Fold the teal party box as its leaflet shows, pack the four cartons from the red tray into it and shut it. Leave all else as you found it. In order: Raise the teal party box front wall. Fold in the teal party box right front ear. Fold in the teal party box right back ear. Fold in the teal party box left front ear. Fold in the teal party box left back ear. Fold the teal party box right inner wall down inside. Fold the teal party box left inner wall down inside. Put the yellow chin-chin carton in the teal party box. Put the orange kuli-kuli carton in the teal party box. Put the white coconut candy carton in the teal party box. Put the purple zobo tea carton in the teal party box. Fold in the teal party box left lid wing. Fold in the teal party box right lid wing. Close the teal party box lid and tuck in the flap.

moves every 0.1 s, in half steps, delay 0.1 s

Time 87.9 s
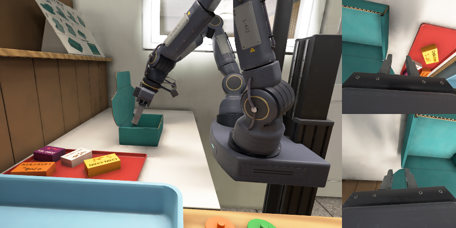C514 R465544500455589494522505403033e552449527 L468549418468595499506501400048e536441387

R492466542511446483500 L469516393503456476536
R492466540511446483500 L441518397501448488500
R492466542511446483500 L421518398502442496500
R494466542511448483500 L423524408500446498500
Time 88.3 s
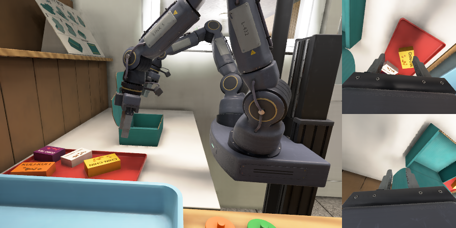C514 R463537509470595486559507420034e551454534 L456553395481598492542500409081e526446384

R494466542511448483503 L449536436500464500500
R494466542511448483500 L472538467500480502500
R494466542511448483500 L489520487
R494466544513448483500
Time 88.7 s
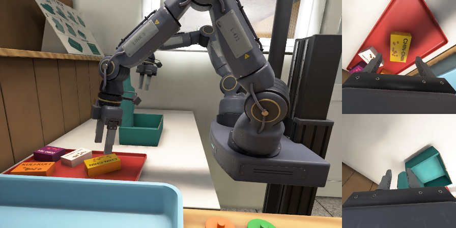C514 R461530518488598486586503448037e545460538 L448560386483598489558500419084e517452385

R494466542513448483500 L502498500
R492466542511448483503
R492466542511448483500e446534495
R496472534509456486500
